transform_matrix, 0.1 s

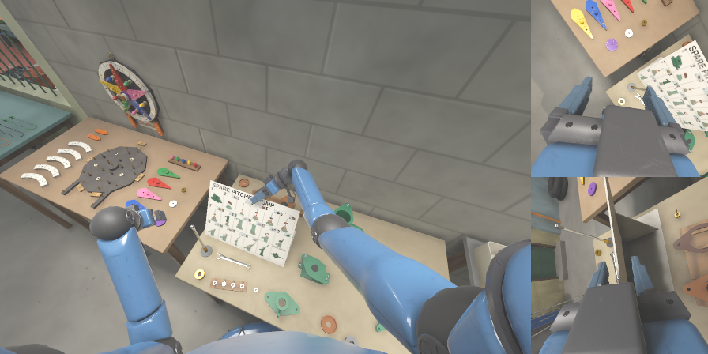R 621 -29 258, -5 73 -68, 76 -42 -50, 44. L 472 336 400, 48 15 -87, 30 -96 0, 94. Base. Camera 106 -8 1028, 63 -7 -78, -11 -99 0
right matrix: 0.652 0.757 -0.049 0.621 0.538 -0.416 0.734 -0.029 0.535 -0.505 -0.678 0.258; gripper: 0.044
left matrix: 0.827 0.295 0.478 0.472 0.257 -0.955 0.146 0.336 0.500 0.002 -0.866 0.400; gripper: 0.094
base: 0.000 0.000 0.000

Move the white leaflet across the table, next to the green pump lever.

right matrix: 0.651 0.757 -0.047 0.621 0.537 -0.417 0.733 -0.020 0.536 -0.503 -0.678 0.249
